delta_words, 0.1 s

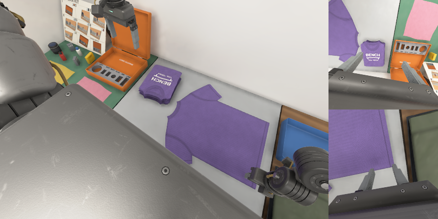R 364 643 57, 9 99 15, 87 0 -49, 50. L -151 333 513, 0 100 0, -81 0 59, 110. Base. Camera 711, 0 86 52, 100 0 0

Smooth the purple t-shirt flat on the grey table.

R right 0 L left 12 down 5 away 1 ccw 1 B500500500
